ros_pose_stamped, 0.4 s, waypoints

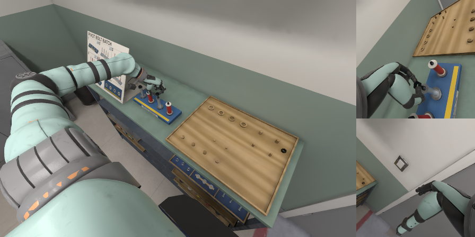R 405 -350 507, 0 0 -100, 100 0 0, 81, tips 13 -10 103, 18 89 104, 3 90 105. L 430 498 111, 0 0 -100, -85 53 0, 6, tips 15 -25 90, 15 -51 92, 6 -37 54. Base. Head 40 47. Camera 98 52 582, 45 44 -77, 64 -76 -6
right_pose: {position: {x: 0.4055, y: -0.3504, z: 0.5074}, orientation: {x: -0.707, y: -0.707, z: 0.001, w: 0.001}}
right_gripper: {position: 0.0806}
right_thumb: {thumb_x: 0.0126, thumb_y: -0.0104, thumb_z: 0.1033}
right_index: {index_x: 0.0178, index_y: 0.0890, index_z: 0.1043}
right_middle: {middle_x: 0.0034, middle_y: 0.0896, middle_z: 0.1053}
left_pose: {position: {x: 0.4301, y: 0.4975, z: 0.1107}, orientation: {x: -0.484, y: 0.875, z: 0.000, w: 0.000}}
left_gripper: {position: 0.0061}
left_thumb: {thumb_x: 0.0148, thumb_y: -0.0254, thumb_z: 0.0900}
left_index: {index_x: 0.0154, index_y: -0.0510, index_z: 0.0918}
left_middle: {middle_x: 0.0056, middle_y: -0.0372, middle_z: 0.0540}
base: {forward: 0.0000, left: 0.0000, turn_left: 0.000}
head: {pan: 0.701, tilt: 0.819}

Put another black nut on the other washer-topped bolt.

right_pose: {position: {x: 0.4050, y: -0.3501, z: 0.5076}, orientation: {x: -0.707, y: -0.707, z: 0.000, w: 0.001}}
left_pose: {position: {x: 0.4289, y: 0.4982, z: 0.1000}, orientation: {x: -0.485, y: 0.874, z: 0.002, w: -0.002}}
left_gripper: {position: 0.0000}
left_thumb: {thumb_x: 0.0148, thumb_y: -0.0279, thumb_z: 0.0886}
left_index: {index_x: 0.0159, index_y: -0.0473, index_z: 0.0903}
left_middle: {middle_x: 0.0056, middle_y: -0.0367, middle_z: 0.0543}
base: {forward: 0.0003, left: -0.0006, turn_left: 0.000}
